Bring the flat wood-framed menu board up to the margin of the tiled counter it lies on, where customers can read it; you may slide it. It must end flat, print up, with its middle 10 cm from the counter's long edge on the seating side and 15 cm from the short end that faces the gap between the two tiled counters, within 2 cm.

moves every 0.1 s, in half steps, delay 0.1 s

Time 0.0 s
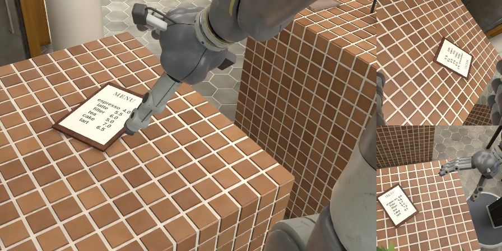C540 R486607407449573545518458589152t500408676i530590678m500590678r470590678e539499298

hold
R496508507497498500500
R489520523494494500500
R480536540492490497500
R475548554487488496500
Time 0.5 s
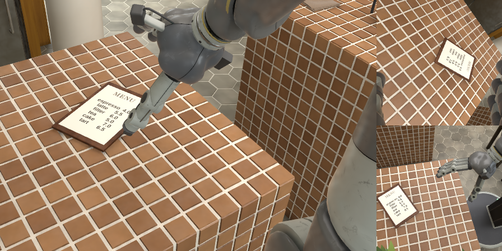C540 R484610410448575541515461591152t500408676i530590678m500590678r470590678e538498303

R469556559484486499500
R466560565486484500500
R466562568486482500500
R466562568484482501500
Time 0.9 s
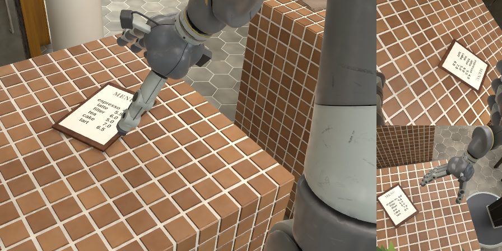C540 R477623423445579526503471596152t500408676i530590678m500590678r470590678e531501330

R465564569484484504500
R465566569486484506500
R465566569486484508500
R465566569487486510500
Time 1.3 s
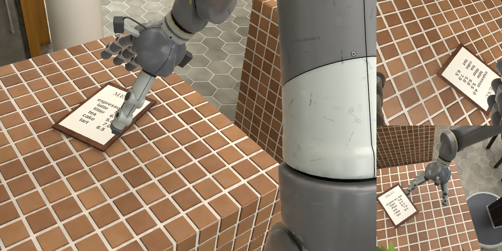C540 R468637438441580508490483598152t500408676i530590678m500590678r470590678e525513358

R465566569490486510500
R463566568493488513500
R463566568494490514500
R465568566497492511500
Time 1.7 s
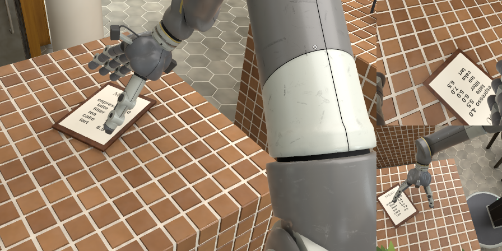C540 R460652453435575494480491598152t500408676i530590678m500590678r470590678e521533381

R466564562500494511500
R469556554501496510500
R476548547503498508500
R480536537503498508500
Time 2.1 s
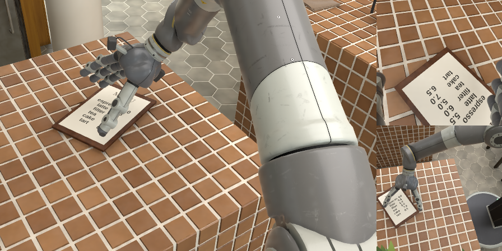C540 R453666465430571488475491596152t500408676i530590678m500590678r470590678e520555395

R484526527504500507500
R490518518
R496510510
R497502506501500501500
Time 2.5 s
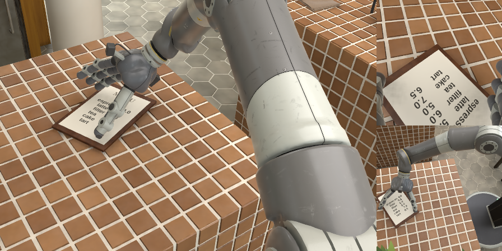C540 R450672470428568489475489596152t500408676i530590678m500590678r470590678e519567400

hold
hold
hold
R490500499
R477500497
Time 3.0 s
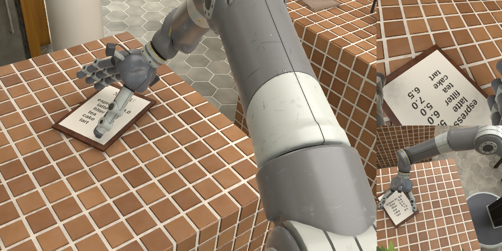C540 R450672471427568489475488596152t500408676i530590678m500590678r470590678e519568400

R460500494
R452502494500502500500
R455512494
R465522496
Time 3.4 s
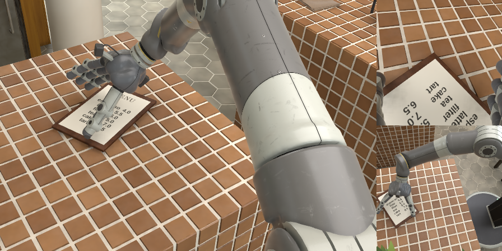C540 R442672470427568489475489596152t500408676i530590678m500590678r470590678e516569400

R479526496
R493528499
R501522501
R503516500
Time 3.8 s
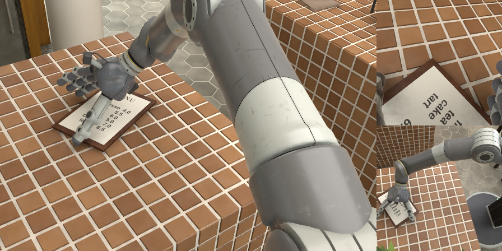C540 R437677469427568489475489596152t500408676i530590678m500590678r470590678e513573400

R500510500
R500508500
hold
hold
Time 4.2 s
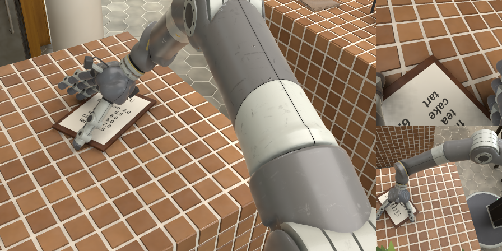C540 R437680469427568489475489596152t500407676i530590678m500590678r470590678e513575401

R508504500
R517502500
R524502496501502499500
R527502487500504500500
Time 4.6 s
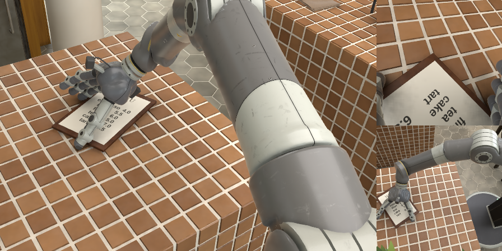C540 R439680469427568489476489596152t500407676i530590678m500590678r470591678e514575401

R534502477500506500500
R547502470501508499500
R555502465501510499500
R559502460500510500500r500498501e538452490
